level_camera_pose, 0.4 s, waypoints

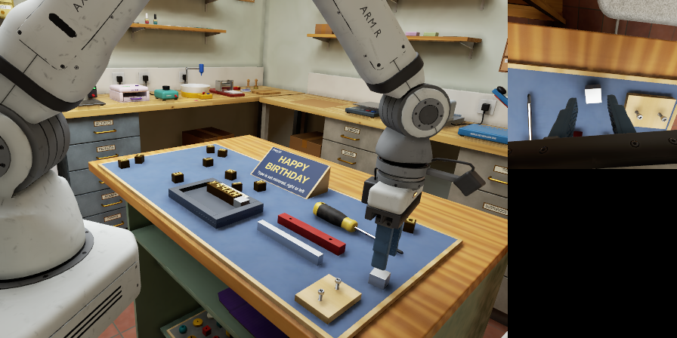R 217 297 473, 0 100 0, -61 0 -79, 40. Base. Camera 360, 2 33 94, 100 -5 0
R554574368500600500439500421040 B500500500

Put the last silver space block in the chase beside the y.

R554576368500600500439500421040
